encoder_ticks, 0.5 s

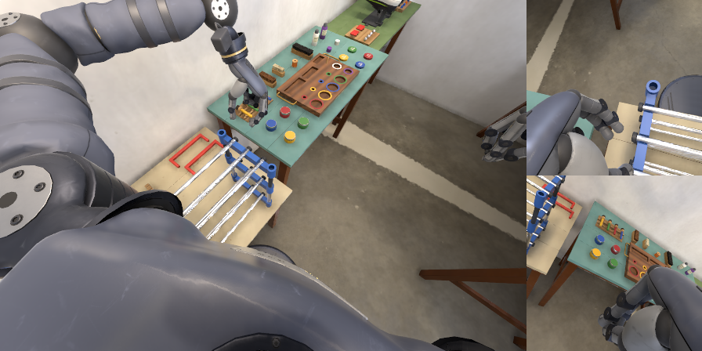R joints 69 71 -48 109 108 -79 -27, 467 -280 523, 0 1 -100, 43 90 1, 0, tips 13 41 124, 24 47 125, 6 51 124, -10 41 61, -21 40 55. L joints 91 61 -88 109 111 -81 -12, 416 229 440, -42 19 -89, -37 86 35, 36, tips 15 -21 124, 24 -72 125, 6 -72 126, -10 -40 66, -21 -39 60. Torso joints 830. Base. Head 25 63. Camera 107 27 821, 41 19 -89, 42 -91 0
2828,2851,1501,3283,3271,1145,1739,0,13,41,124,24,47,125,6,51,124,-10,41,61,-21,40,55,3082,2743,1044,3284,3307,1128,1915,36,15,-21,124,24,-72,125,6,-72,126,-10,-40,66,-21,-39,60,830,0,0,2048,2333,2765

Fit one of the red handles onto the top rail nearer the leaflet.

2829,2850,1501,3283,3271,1144,1739,0,14,44,123,24,49,125,6,50,124,-10,41,61,-21,41,55,3105,2861,1002,3247,3217,1121,2119,36,15,-21,124,24,-73,126,6,-72,126,-10,-40,66,-21,-39,60,830,0,0,2048,2333,2765
